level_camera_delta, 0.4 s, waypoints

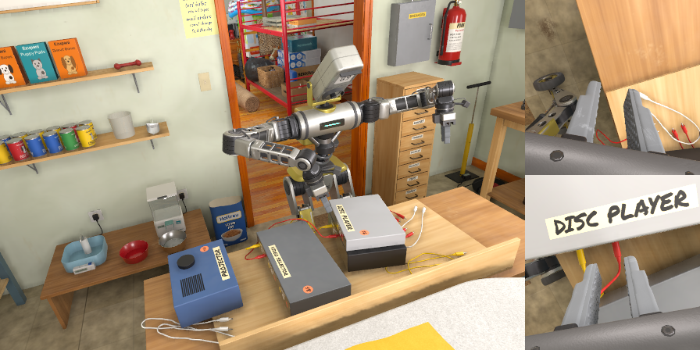R 164 714 1069, 34 94 2, 7 0 -100, 24. L 702 625 1358, 10 99 -14, -16 -12 -98, 25. Base. Camera 897, -5 47 88, 99 10 0

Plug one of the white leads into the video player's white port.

R500500500 L500500500 B500500527
